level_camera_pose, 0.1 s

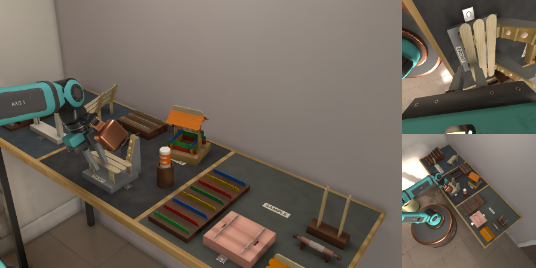R -273 658 1002, 34 94 1, 60 -22 77, 23. Camera 735, 2 48 88, 100 -4 0
R432664501534594501560478577023

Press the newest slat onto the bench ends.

R432665501534594501560478577023
